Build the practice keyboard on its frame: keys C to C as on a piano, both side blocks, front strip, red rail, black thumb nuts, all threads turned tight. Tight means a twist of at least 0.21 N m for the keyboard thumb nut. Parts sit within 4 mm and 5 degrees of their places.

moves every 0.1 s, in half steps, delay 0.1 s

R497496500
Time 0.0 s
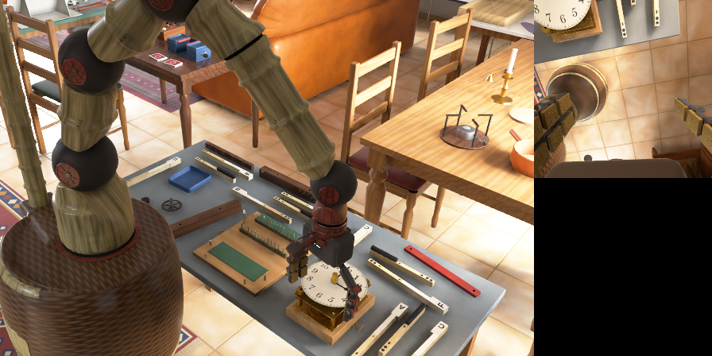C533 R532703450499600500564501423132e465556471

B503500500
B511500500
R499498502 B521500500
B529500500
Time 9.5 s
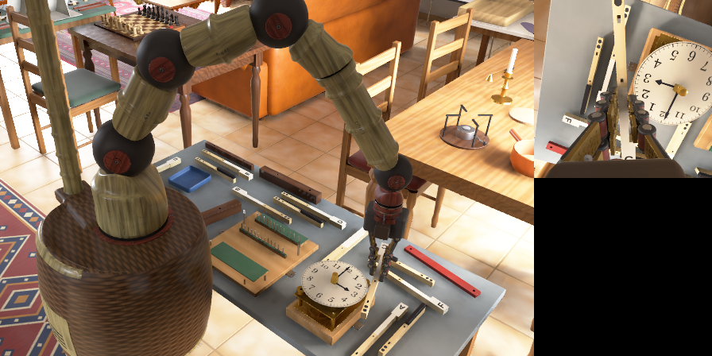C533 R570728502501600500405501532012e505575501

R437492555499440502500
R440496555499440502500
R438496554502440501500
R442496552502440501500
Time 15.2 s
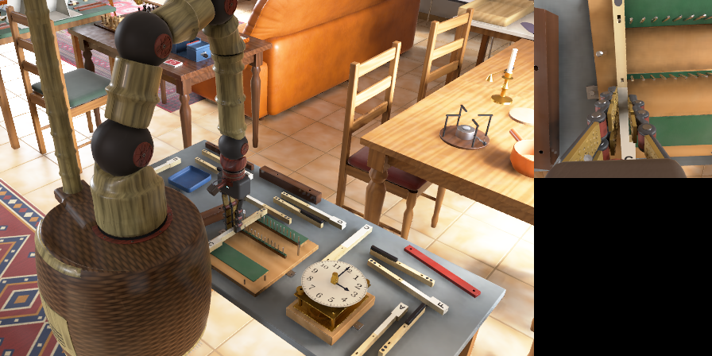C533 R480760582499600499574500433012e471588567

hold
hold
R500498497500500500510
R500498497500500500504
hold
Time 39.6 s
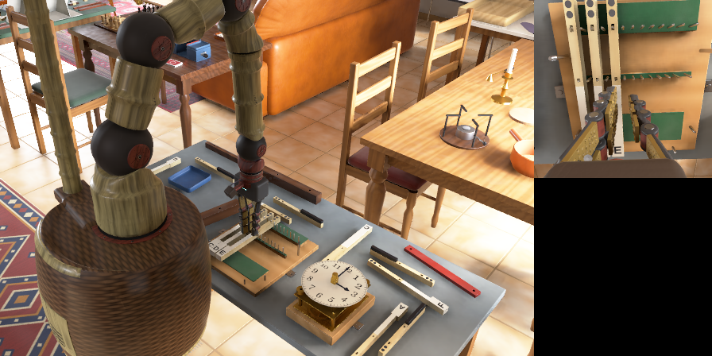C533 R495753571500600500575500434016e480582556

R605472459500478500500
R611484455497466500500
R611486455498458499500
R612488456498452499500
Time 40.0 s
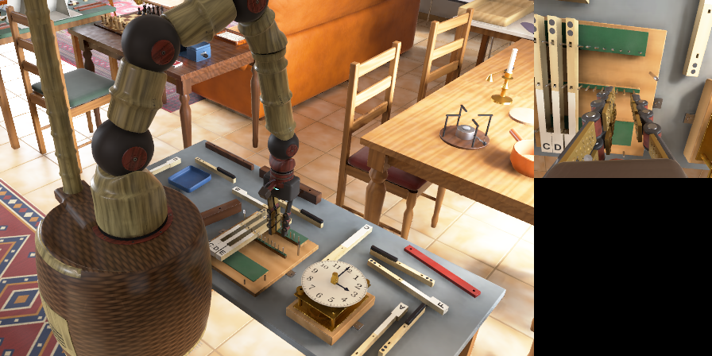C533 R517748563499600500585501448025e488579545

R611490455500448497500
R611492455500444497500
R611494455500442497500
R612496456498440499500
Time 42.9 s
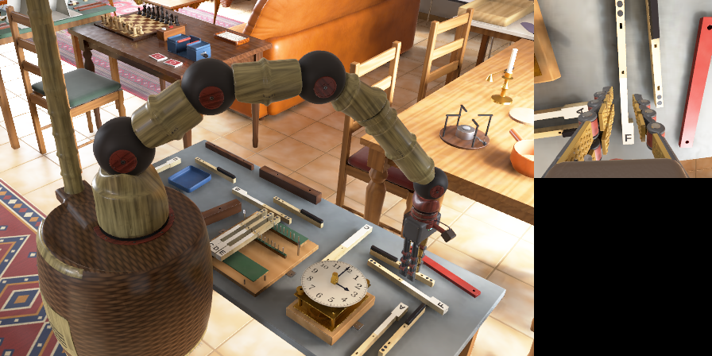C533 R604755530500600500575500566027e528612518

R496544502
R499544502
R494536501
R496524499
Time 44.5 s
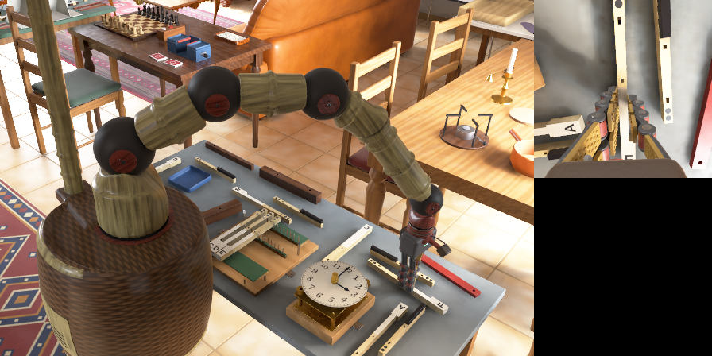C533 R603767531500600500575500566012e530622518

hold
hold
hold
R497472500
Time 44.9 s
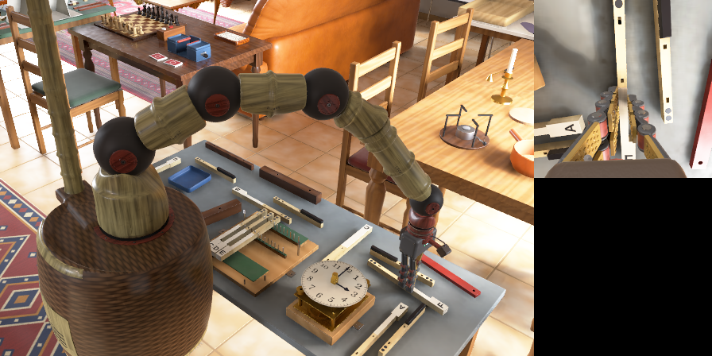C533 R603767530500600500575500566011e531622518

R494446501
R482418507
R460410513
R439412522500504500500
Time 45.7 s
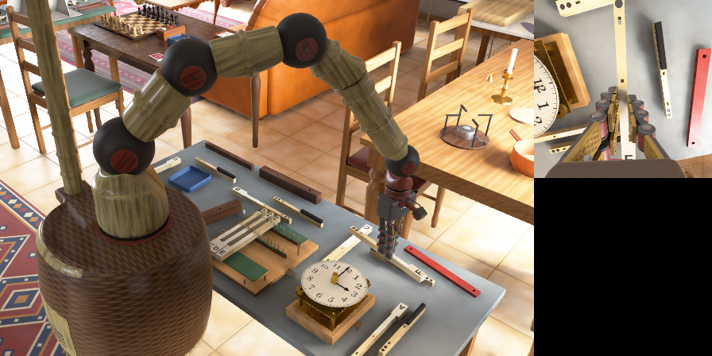C533 R584741537501600500582499558011e517594521

R398454537500544503500
R397456538500548503500
R395464537502552501500
R393474537502554501500
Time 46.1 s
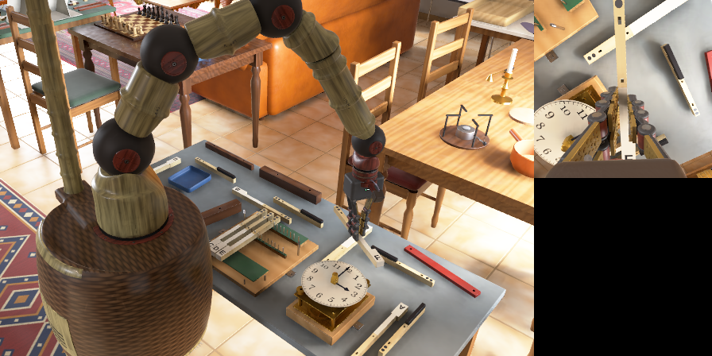C533 R564732545501600500596499528011e504580525

R391484539500556503500
R390496541500556503500
R390506541500556503500
R391516539502556501500
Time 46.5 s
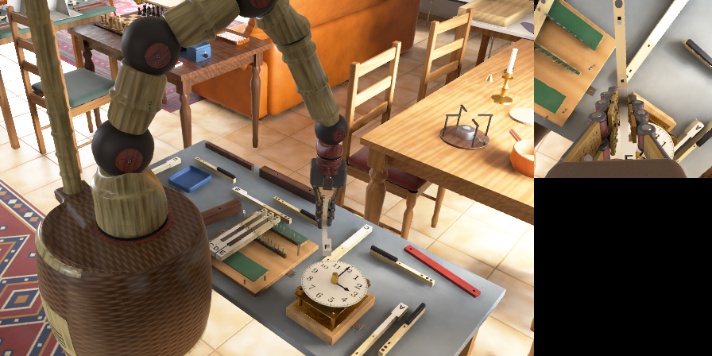C533 R541730553501600499599499489011e492572530

R394522539502554501500
R395532537502550501500
R398538537502546501500
R399542535502542501500
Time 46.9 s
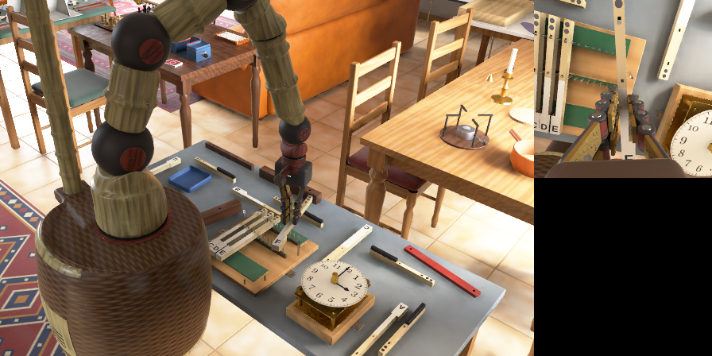C533 R519736561501600498588498453011e484570537

R401542536503536502500
R408542534503524502500
R416542530502512501500
R441540519502506501500
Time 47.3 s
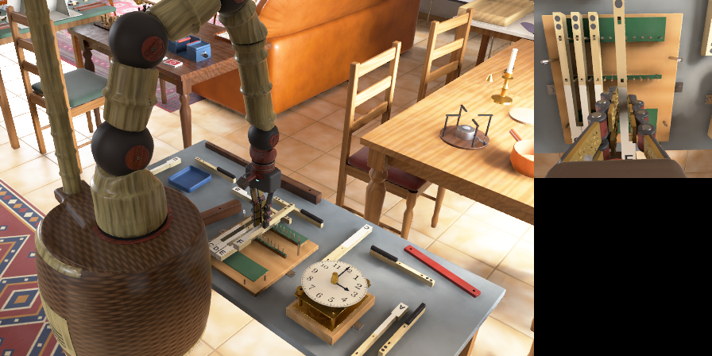C533 R500745568500600498576499434011e479575548

R467536511
R487524500
hold
hold
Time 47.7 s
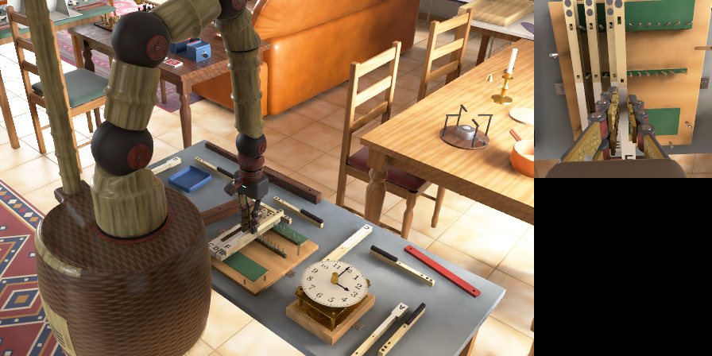C533 R493752570500600499574499433011e478581554

R498496499
hold
hold
R502498497
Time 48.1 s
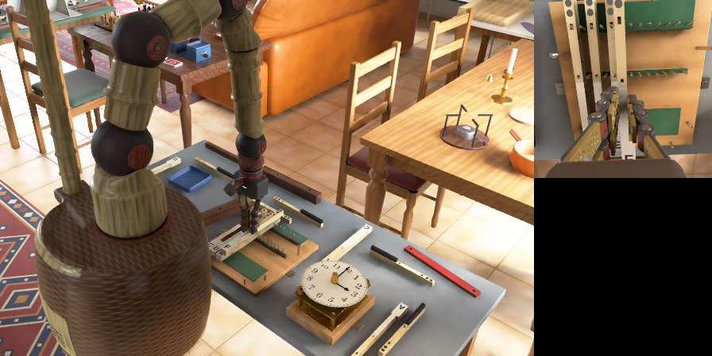C533 R493752570500600499574499433011e478581554

hold
hold
hold
hold
R500498497
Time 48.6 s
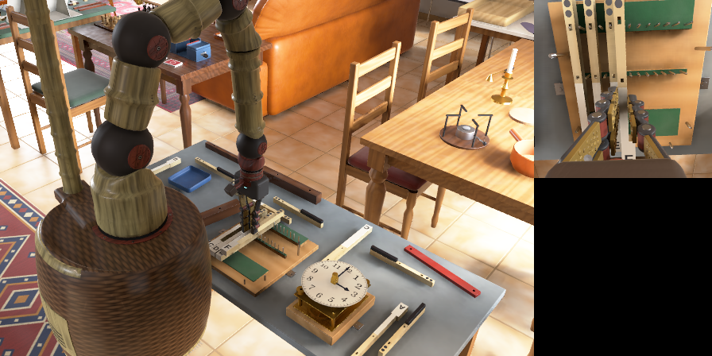C533 R493752570500600499574499433011e478581554

R500500497
R501504496500498500500
R500506497
R500506497
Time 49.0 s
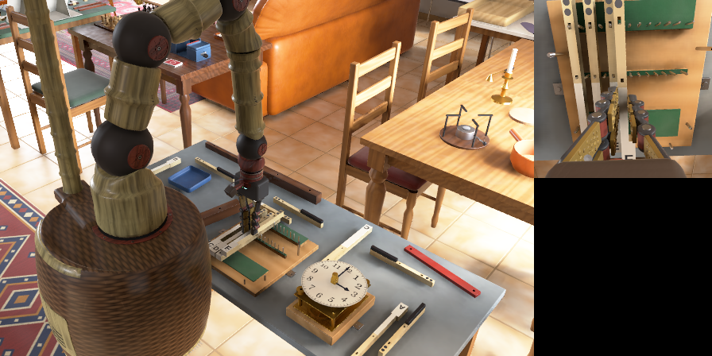C533 R493753570500600499575499434011e478581555

R500506497
R500508497
R500508497
R500508497
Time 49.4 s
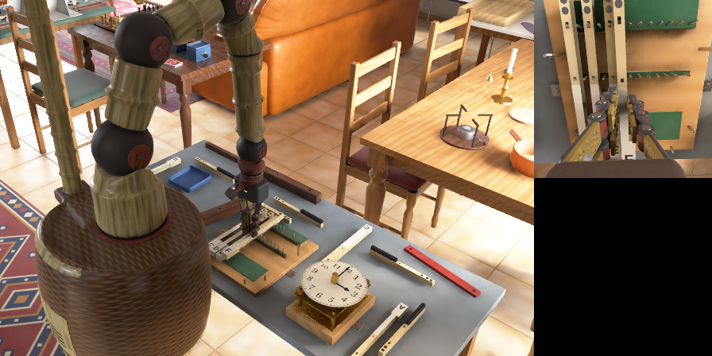C533 R494755570500600499575499434011e479583556

R500508497
R500506497
R498506499
R498506499
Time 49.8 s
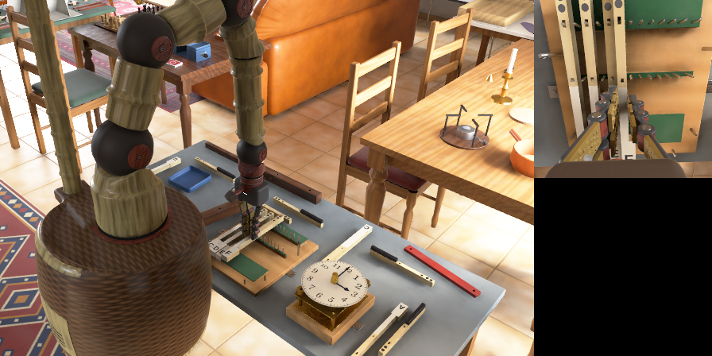C533 R493758570500600499575499434011e480585556

R498508499
R500504497501500498500
R500502497
hold
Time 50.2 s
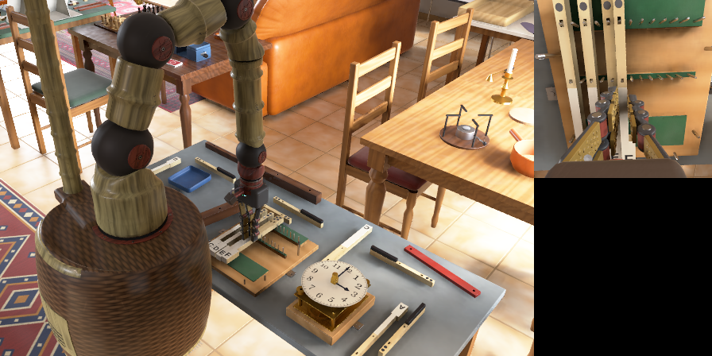C533 R493759570500600499575499433011e480587557

hold
R500498497
hold
hold
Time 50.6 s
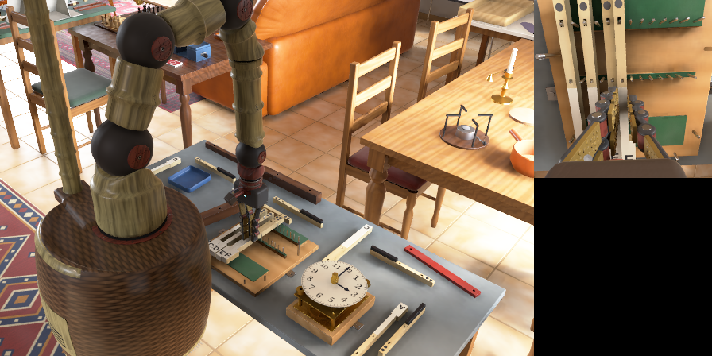C533 R493759570500600499575499433011e480587557

R500498497
R500496497
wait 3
R500498497500500500510
R500498497500500500504
hold
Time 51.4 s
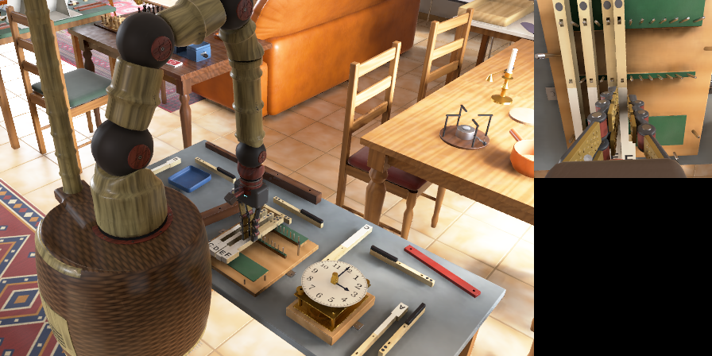C533 R493759570500600499575499434011e480587557

hold
hold
hold
hold
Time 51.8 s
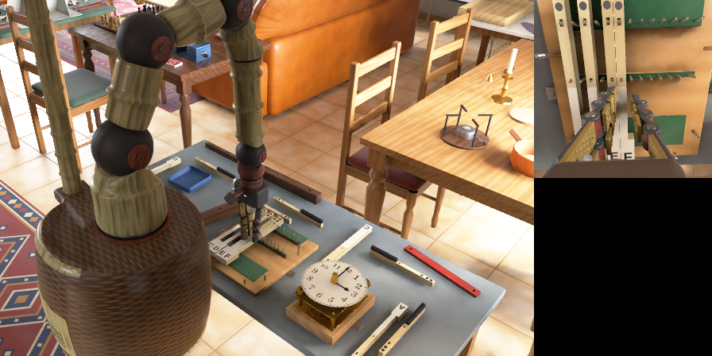C533 R493759570500600499575499433018e480587557

hold
hold
R497476500
R492456507
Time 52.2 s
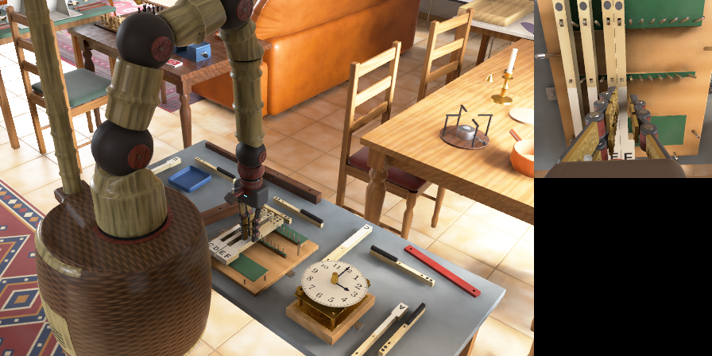C533 R493759570500600499575499433015e480587557

R472450531
R446460557500496500512
R430472578500476500500
R424480586500454503500
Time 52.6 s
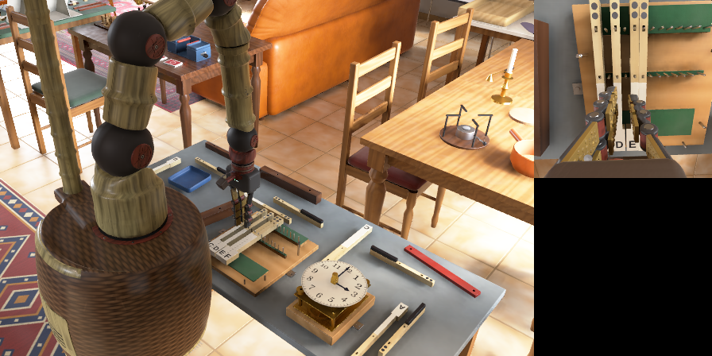C533 R486750578501600499576499435016e472580558

R424488586500438503500
R428490581500430503500
R431490573502428501500
R437490568502428501500
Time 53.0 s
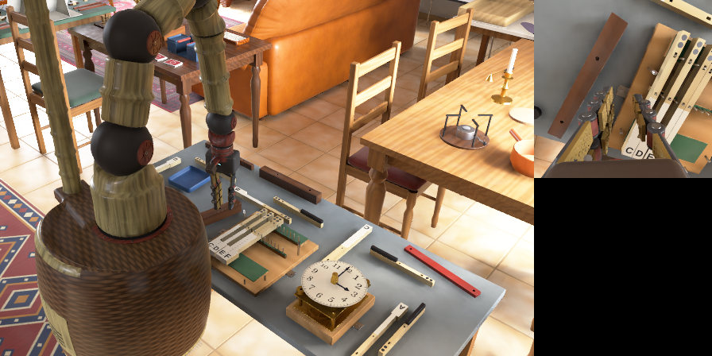C533 R471748596501600498597499475028e458579567

R441492563502428501500
R444492563500426503500
R446494560500426503500
R449494559502428501500
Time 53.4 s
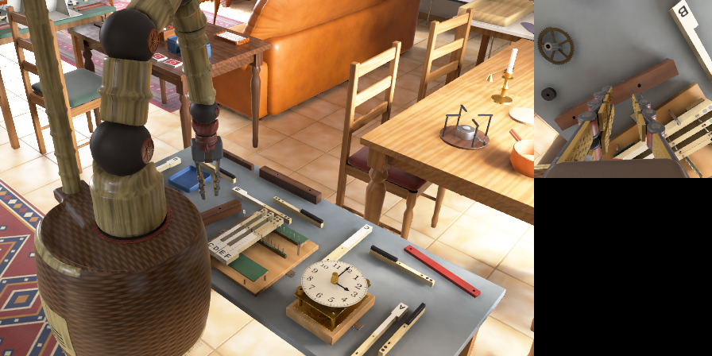C533 R458747610501600499596499527028e448579573

R450496555502428501500
R450496555502428501500
R450496555502428501500
R450498555502430501500
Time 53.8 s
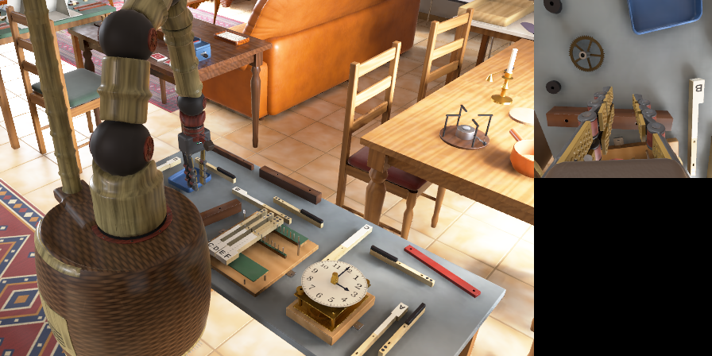C533 R447746622501600499569500572028e441581578

R448498556502430501500
R448500556502428501500
R448500556502428501500
R447500558500428500500
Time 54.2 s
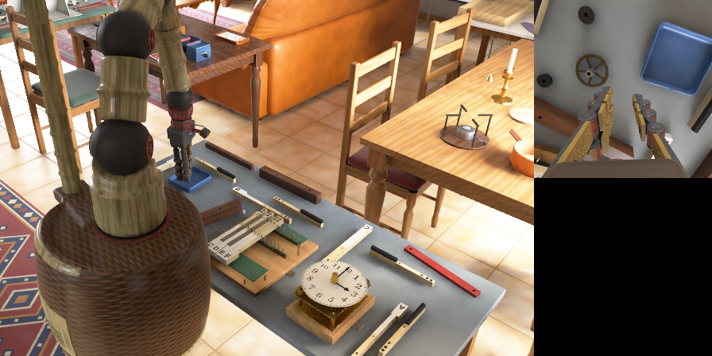C533 R437747635501600500524500597028e434585583

R445500561500428500500
R442502562502428501500
R438504566502430501500
R435506571502430501500
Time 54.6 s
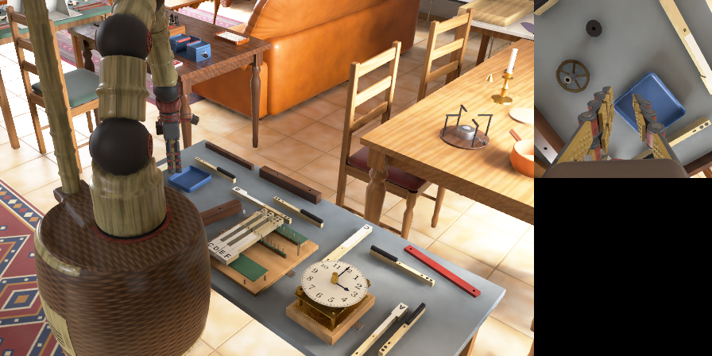C533 R425748648501600500472500596028e426590589

R429506579502432501500
R425508581502436501500
R427510578502456501500
R437512568502476501500
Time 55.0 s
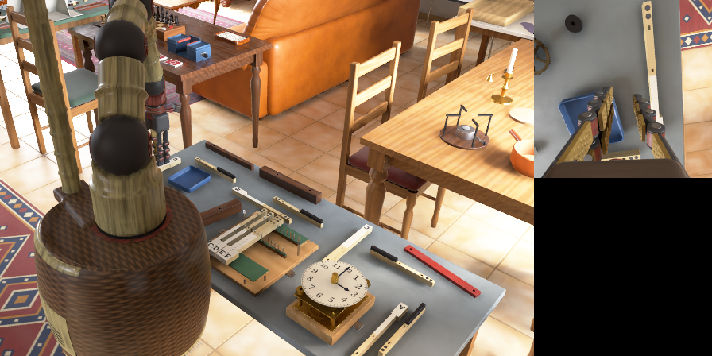C533 R410751665500600499431501573028e418600596

R458518546
R477524525
R492516507
hold
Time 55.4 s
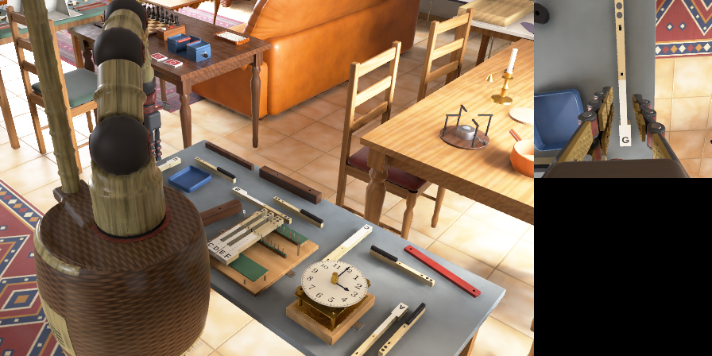C533 R402756674500600499427501568028e412610601

hold
hold
hold
hold
hold
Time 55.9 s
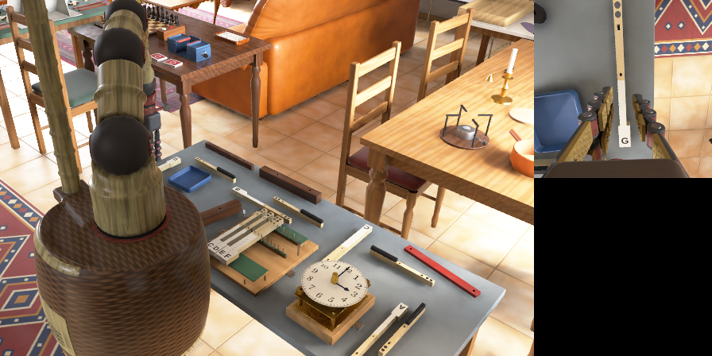C533 R402756674500600500427500568028e412610601

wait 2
R502512494
R502528494
R502542494
R501542498
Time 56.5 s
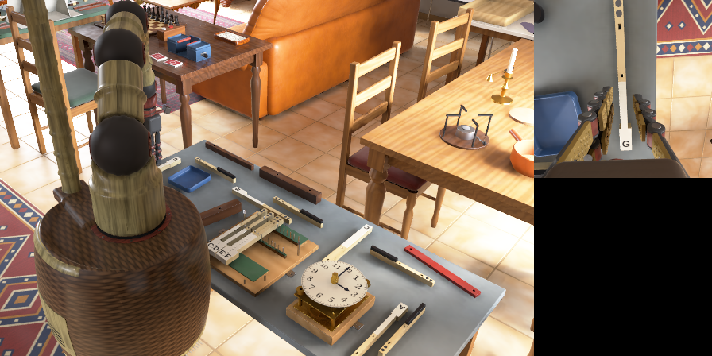C533 R402759674500600500427500568028e412613602

R502536497
R501522498
R500508497
hold
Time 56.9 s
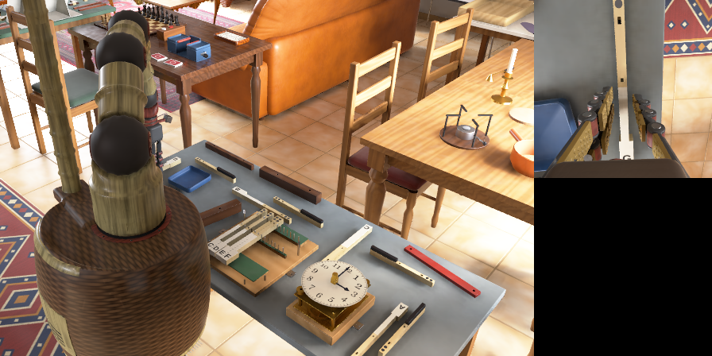C533 R402767674500600500427500568027e412619604

hold
R501496496500500500472
hold
hold
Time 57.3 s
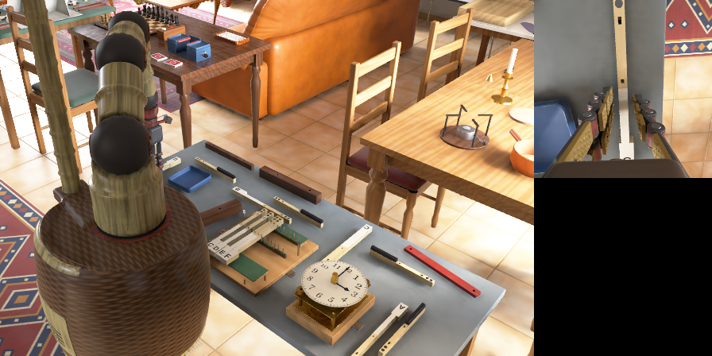C533 R402768674500600500427500568028e412619604

hold
hold
hold
hold
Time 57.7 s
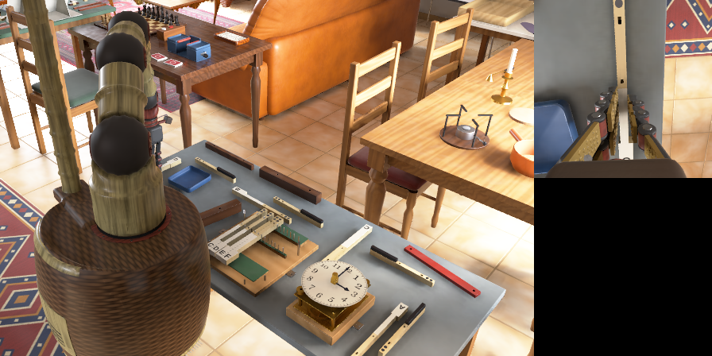C533 R402768674500600500427500568012e412619604

hold
hold
hold
hold
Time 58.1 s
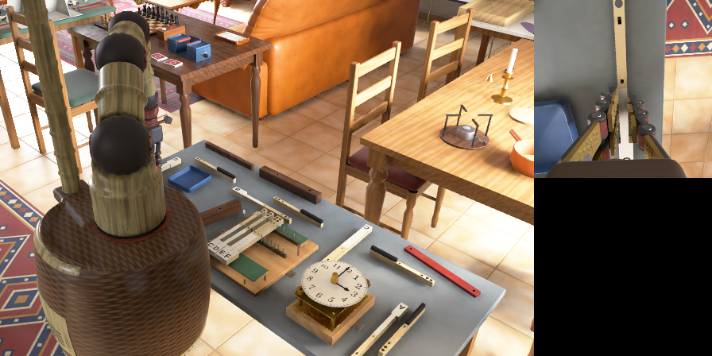C533 R402768674500600500427500568012e412619604

hold
hold
hold
R500494497
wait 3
R500472497
R502446494
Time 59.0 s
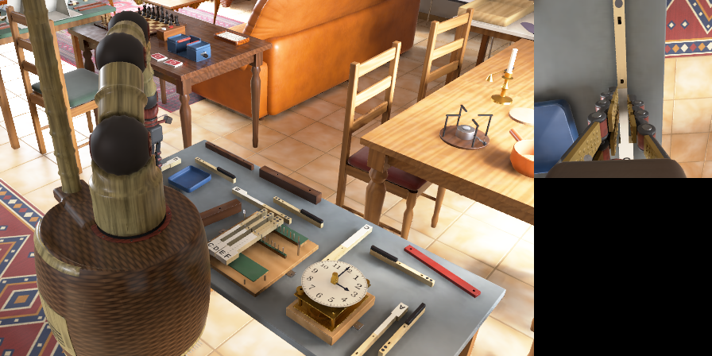C533 R402767674500600500427500568011e412619604

R513422482
R530418463
R550430443500508500500
R565448426497518500500
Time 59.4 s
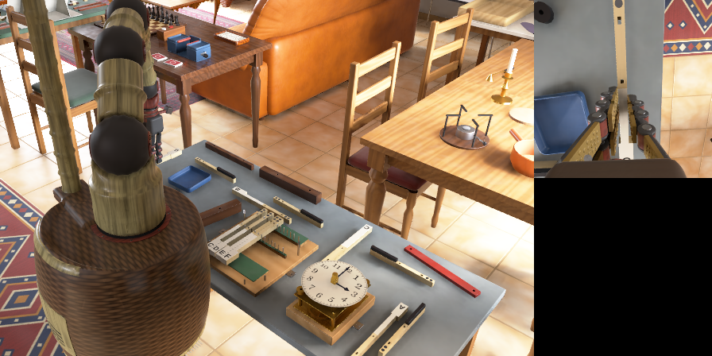C533 R405755671500600501427499568011e414606599

R571466418497534500500
R570474420498548499500
R564480423498556499500
R560480430498558499500
